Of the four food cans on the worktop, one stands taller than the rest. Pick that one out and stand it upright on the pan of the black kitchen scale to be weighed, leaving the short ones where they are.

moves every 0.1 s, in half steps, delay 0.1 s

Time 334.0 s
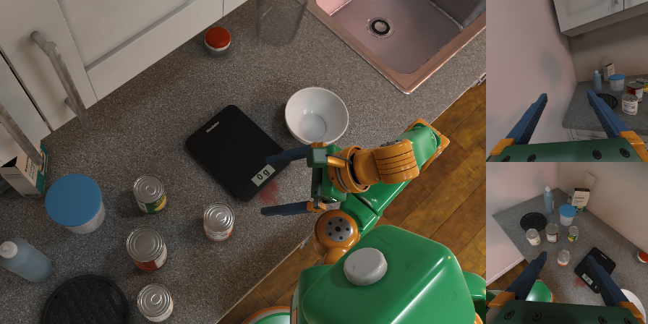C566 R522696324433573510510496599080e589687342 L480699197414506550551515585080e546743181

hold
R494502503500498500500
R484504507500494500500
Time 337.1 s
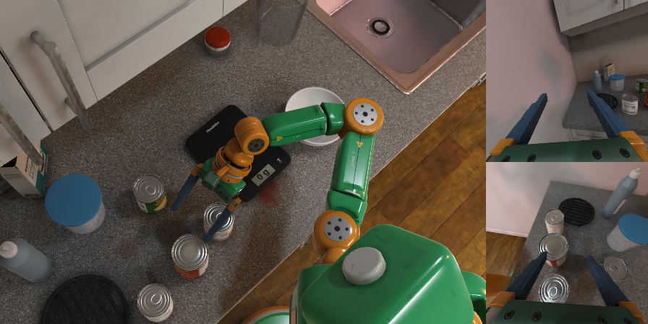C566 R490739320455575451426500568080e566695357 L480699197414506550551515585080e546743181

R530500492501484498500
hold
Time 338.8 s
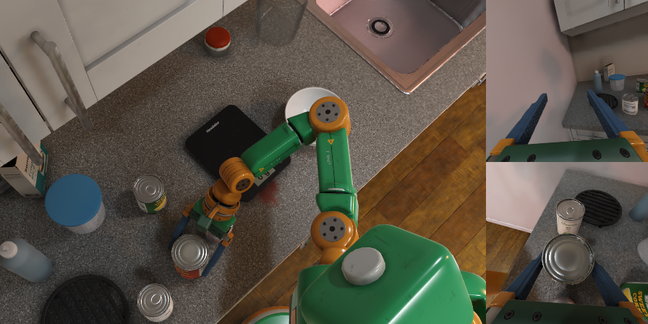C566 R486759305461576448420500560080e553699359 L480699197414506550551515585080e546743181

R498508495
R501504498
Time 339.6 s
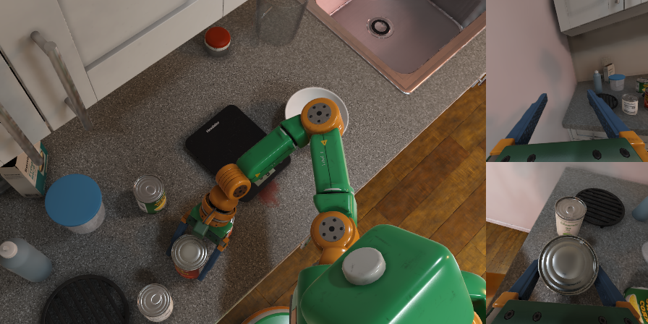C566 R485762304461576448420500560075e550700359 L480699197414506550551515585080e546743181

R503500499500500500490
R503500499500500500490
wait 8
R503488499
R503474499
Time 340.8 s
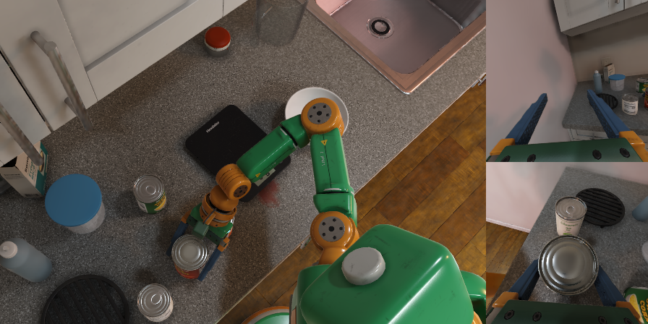C566 R485762304461576448420500560075e550700359 L480700197414506550551515585080e546743181

R500452500499502502500
R498430503499506502500
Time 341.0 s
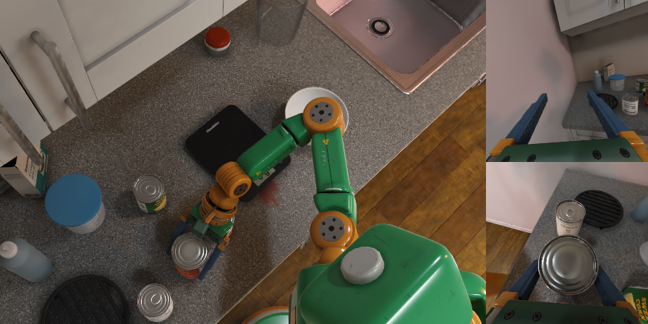C566 R486759304461576448420501560075e551699359 L480700197414506550551515585080e546743181

R500416504499512502500
R499412506499514502500
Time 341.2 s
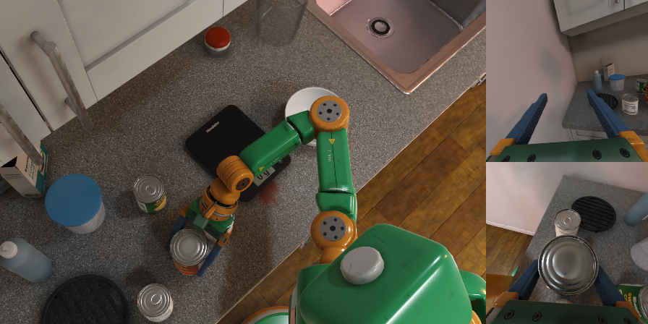C566 R485750304459576449422501563075e553698359 L480699197414506550551515585080e546743181

R501420514499516502500
R504430525499516502500
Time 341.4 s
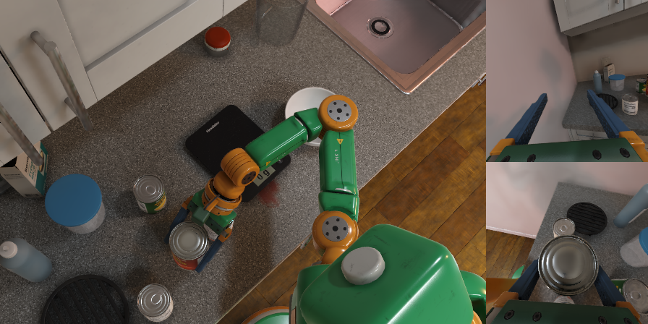C566 R485741305456576451426500567075e555697359 L480699197414506550551515585080e546743181

R509442542499516502500e531504499
R515456555499516502500
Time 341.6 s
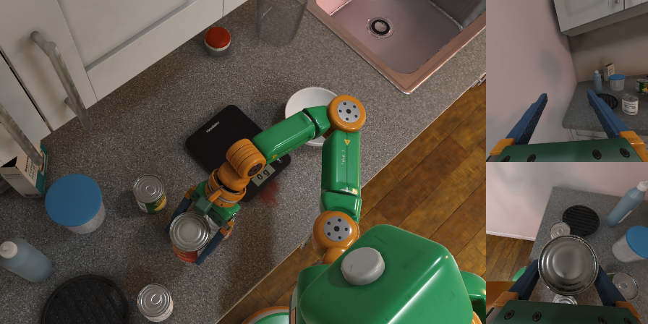C566 R486734309453576454430500571075e558696359 L480700197414506550551515585080e546743181

R521470565500518500500
R523482573500520500500
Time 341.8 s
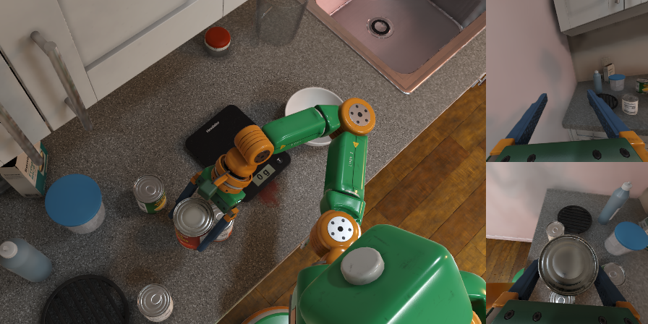C566 R487730315450575457434500575075e563697358 L480699197414506550551515585080e546743181

R528492589500524500500
R532498601501528498500
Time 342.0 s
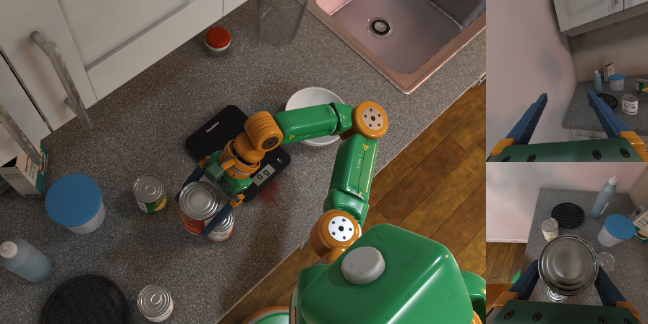C566 R489729321448575459438500579075e568697357 L480699197414506550551515585080e546743181

R535498609501530498500
R536498610501530498500e541506480
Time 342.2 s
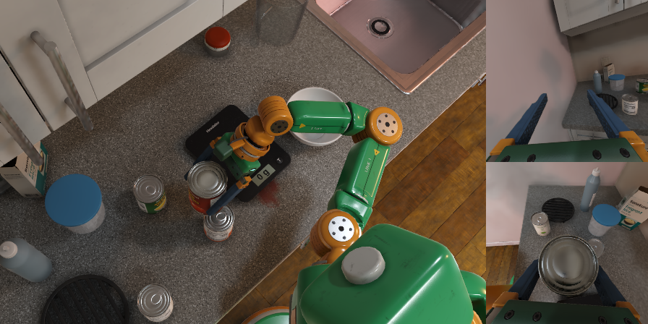C566 R492729331445575464446501584075e575697354 L480699197414506550551515585080e546743181

R537500609503530499500e533508482
R537502606503530499500e522506485
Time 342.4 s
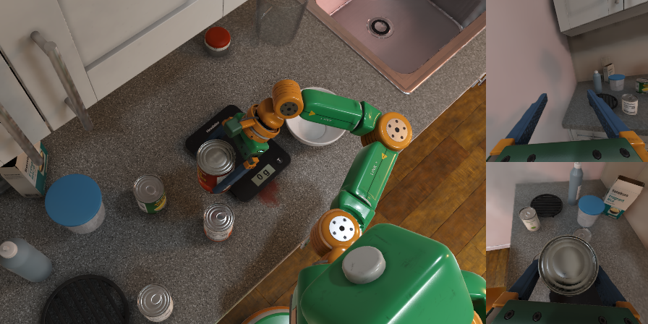C566 R496729343441575470456501590075e579698352 L480699197414506550551515585080e546743181

R534504598503526499500
R531508587503522499500
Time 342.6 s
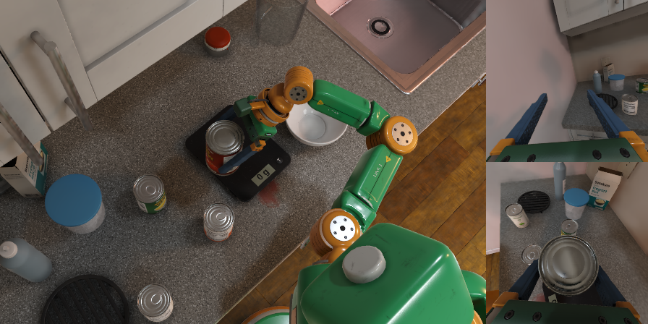C566 R500729357438575478467501595075e581699350 L480699197414506550551515585080e546743181

R529520574501520498500
R524532562501516498500
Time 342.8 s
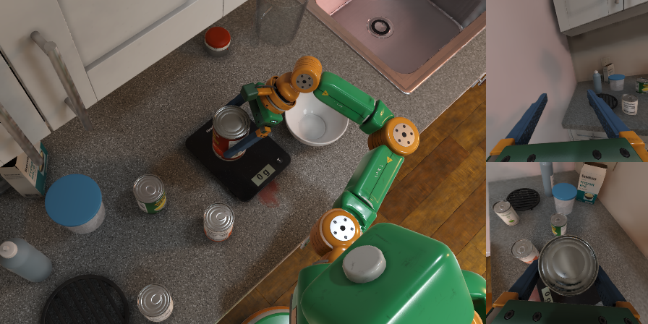C566 R503730366436575482474501597075e582699350 L480699197414506550551515585080e546743181

R520546546503514499500
R515556534503512499500
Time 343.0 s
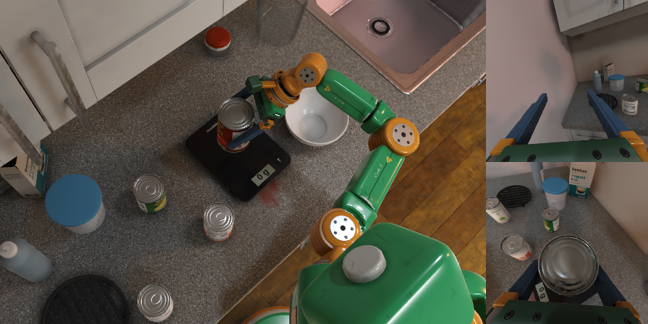C566 R505735372436575486479501598075e583699350 L480699197414506550551515585080e546743181

R512562519501508498500
R509562508501504498500e502524497
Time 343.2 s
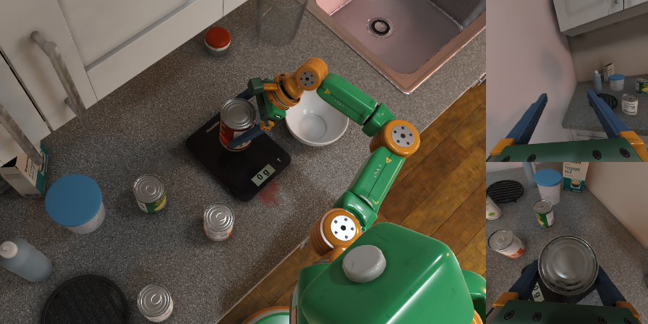C566 R506741376435575488483501599075e583701349 L480699197414506550551515585080e546742181

R508550502e502520497
R505530498
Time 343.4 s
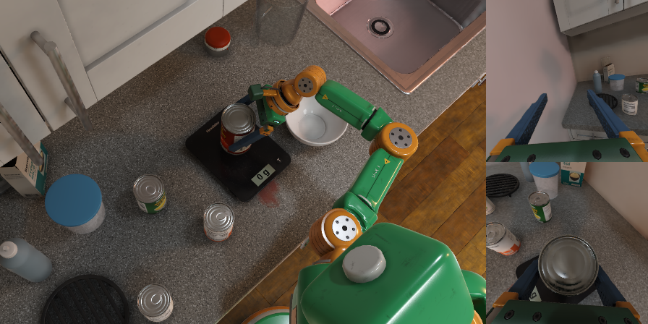C566 R507748376435575489484501599075e584703349 L480699197414506550551515585080e546743181

R504514498
hold
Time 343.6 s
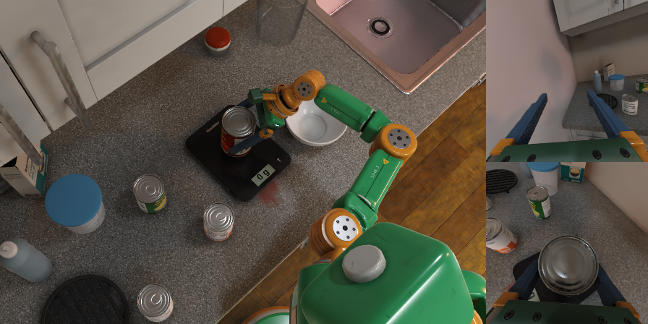C566 R507751376435575489485501599075e584704348 L480699197414506550551515585080e546742181

hold
hold
hold
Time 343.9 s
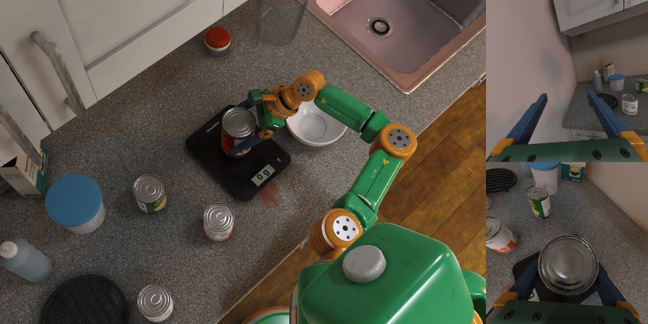C566 R507751376435576489485501599075e584704348 L480699197414506550551515585080e546743181

hold
R500494496
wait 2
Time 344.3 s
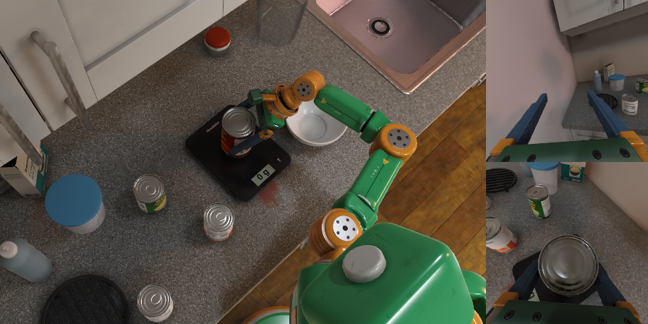C566 R507751376435576489485501599075e584704348 L480699197414506550551515585080e546743181

hold
R501506498
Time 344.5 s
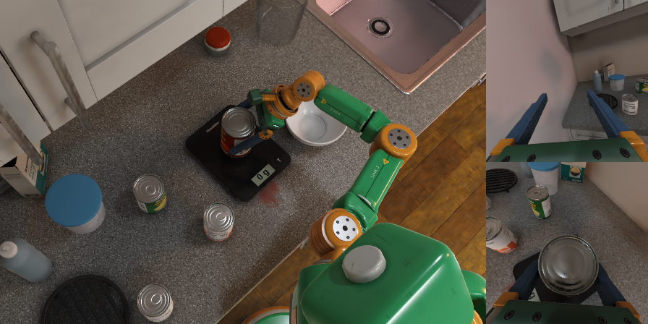C566 R507751376435576489485501599075e584704348 L480699197414506550551515585080e546743181

R501514498
R502520497
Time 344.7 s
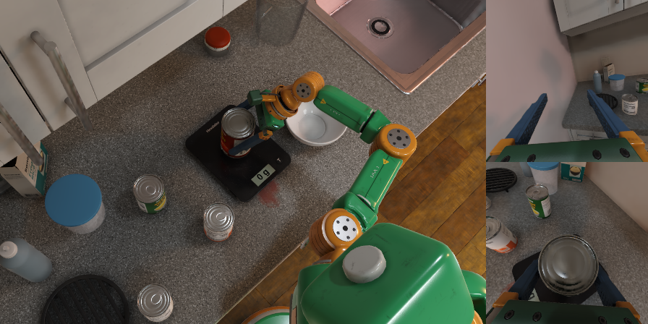C566 R507752376435575489485501599075e584704348 L480699197414506550551515585080e546743181

R502522497
R502518497
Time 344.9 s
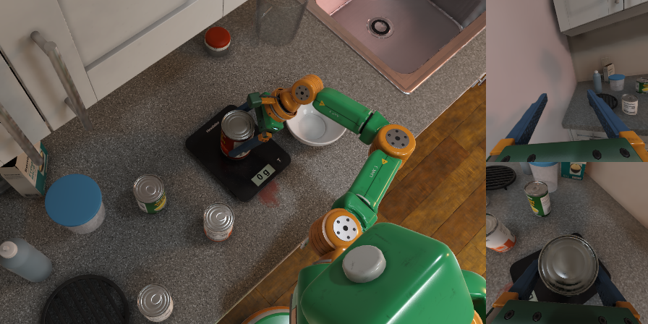C566 R507755376435575489485501599075e583705348 L480699197414506550551515585080e546743181

R504510498
hold
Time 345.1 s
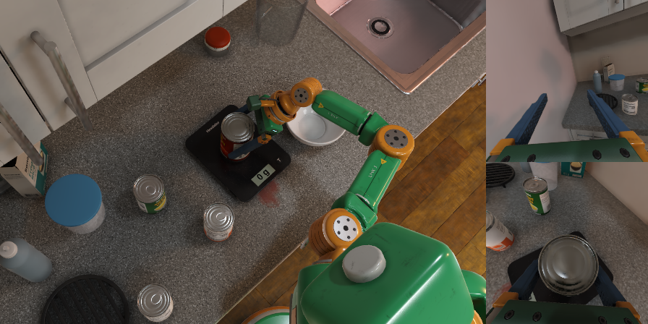C566 R507757376435575489485501599075e583706348 L480699197414506550551515585080e546743181

hold
R501500498
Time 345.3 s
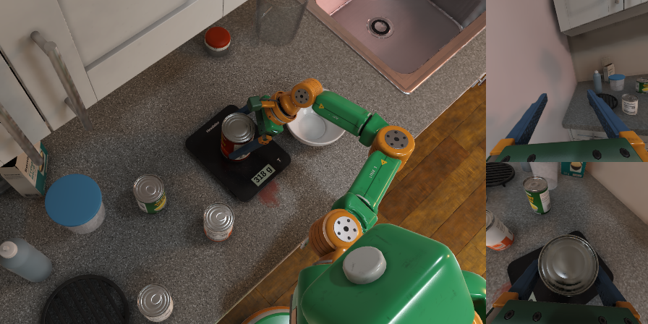C566 R507757376435575490485500599075e583706348 L480699197414506550551515585080e546742181

hold
R501502498500500500510
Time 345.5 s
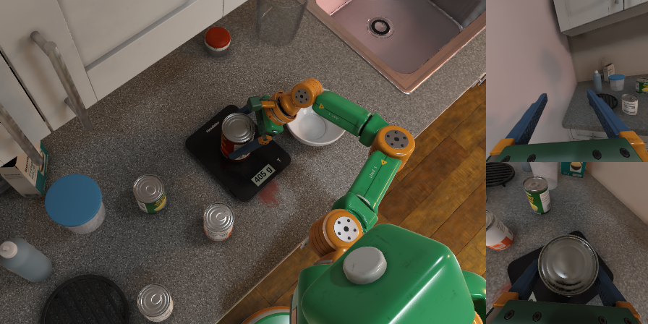C566 R507757376435575490485500599075e583706348 L480699197414506550551515585080e546743181

hold
hold
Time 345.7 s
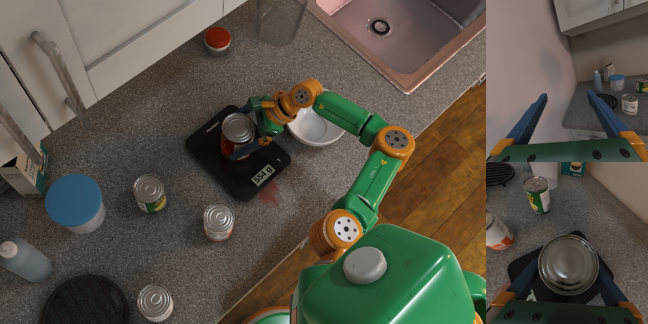C566 R507757376435575490485500599080e583706348 L480699197414506550551515585080e546743181

hold
hold
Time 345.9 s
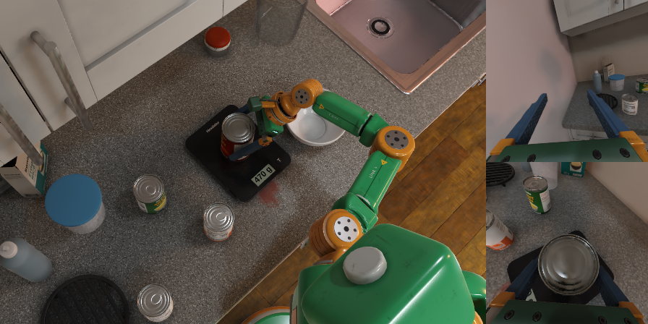C566 R507757376435575490485500599080e583706348 L480699197414506550551515585080e546743181

R507490499
R516480500
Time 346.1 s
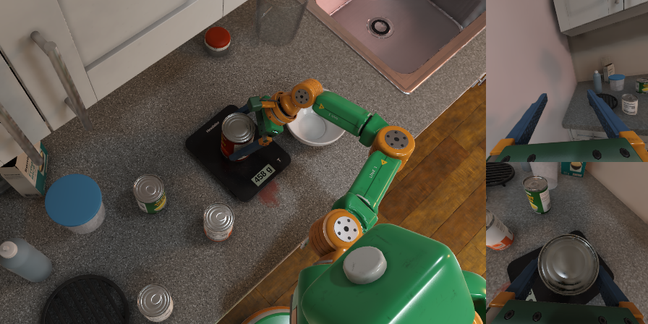C566 R507757376435575490485500599080e583706348 L480699197414506550551515585080e546743181

R530464503
R543450506
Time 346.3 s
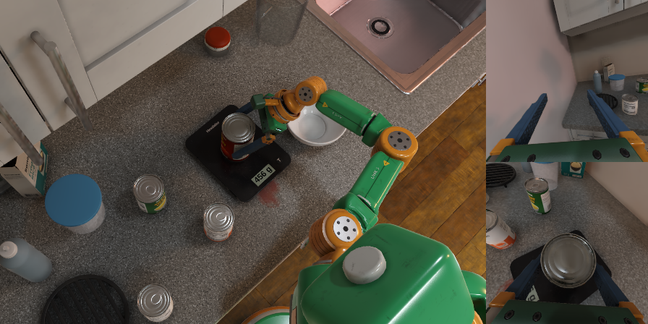C566 R510754376435575490485500599080e584705348 L480699197414506550551515585080e546743181

R552436506
R553424507
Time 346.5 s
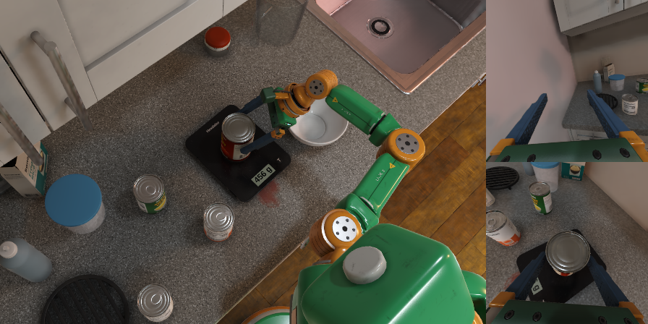C566 R515749377435575490485500599080e587704346 L480699197414506550551515585080e546743181

R549422507e512480491
R539428504e507482495
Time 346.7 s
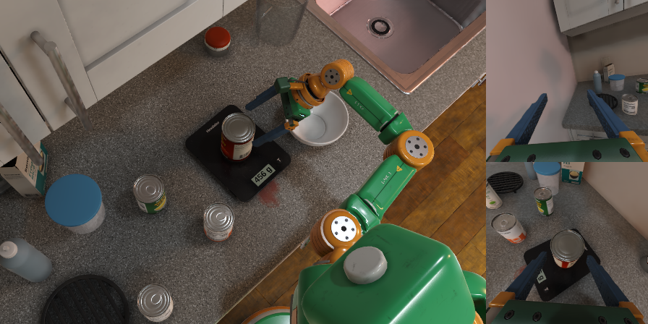C566 R519742378435575490485500599080e589701344 L480699197414506550551515585080e546743181

R527448501
R515466502
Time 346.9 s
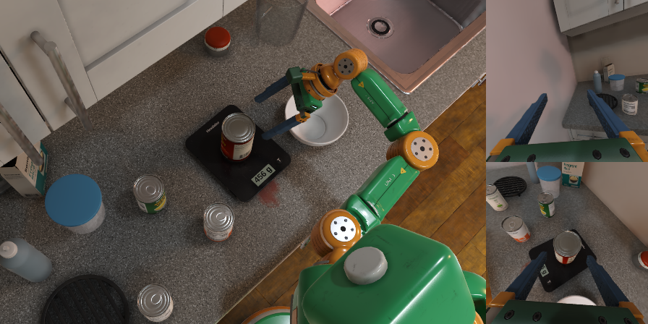C566 R525733379435576490484500599080e590699343 L480699197414506550551515585080e546743181

R504484500
hold
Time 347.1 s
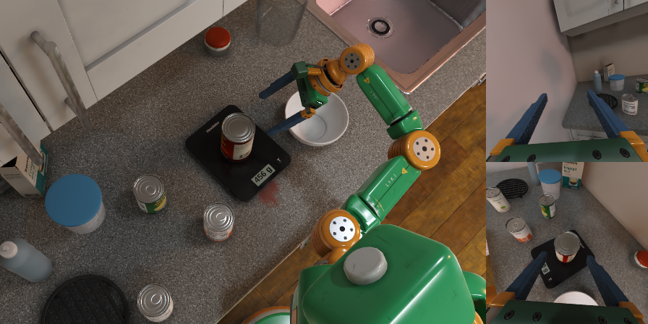C566 R526730379435575490484500599080e590698343 L480699197414506550551515585080e546743181

hold
hold
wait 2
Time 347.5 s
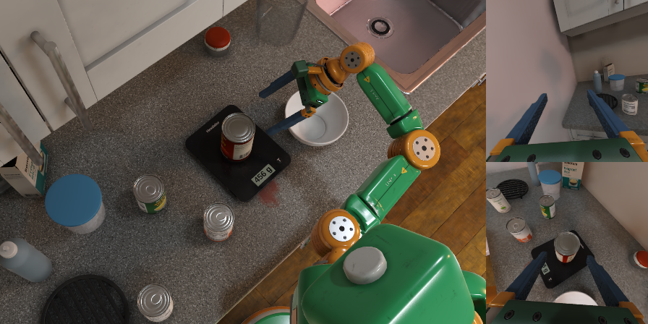C566 R526730379435575490484500599080e590697343 L480699197414506550551515585080e546743181

R500502500
hold
hold
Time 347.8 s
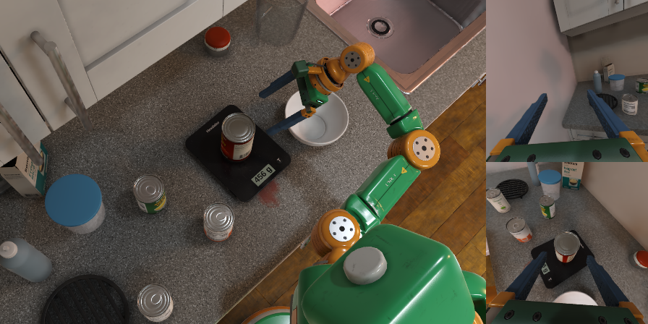C566 R526730379435575490484500599080e590697343 L480699197414506550551515585080e546743181

hold
hold
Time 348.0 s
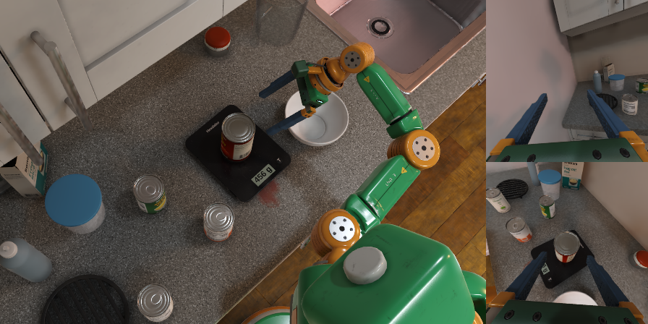C566 R526730379435575490484500599080e590697343 L480699197414506550551515585080e546743181

hold
hold
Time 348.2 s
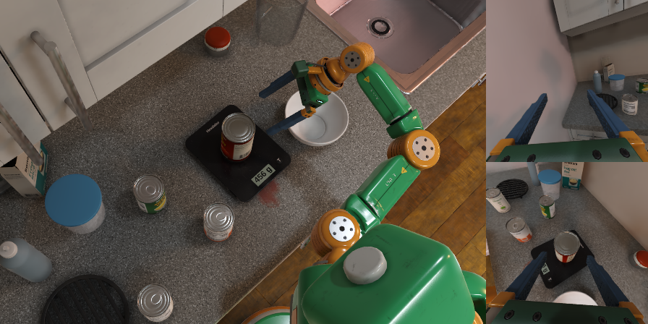C566 R526730379435575490484500599080e590697343 L480699197414506550551515585080e546743181

hold
hold
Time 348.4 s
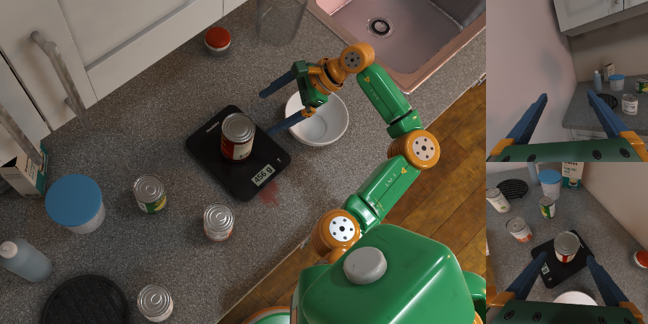C566 R526730379435575490484500599080e590697343 L480699197414506550551515585080e546743181

hold
hold
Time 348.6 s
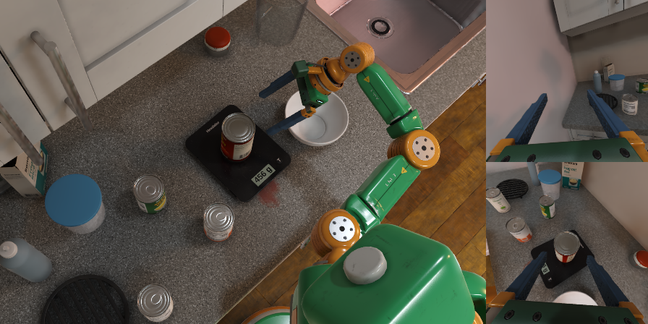C566 R526730379435575490484500599080e590697343 L480699197414506550551515585080e546743181

done
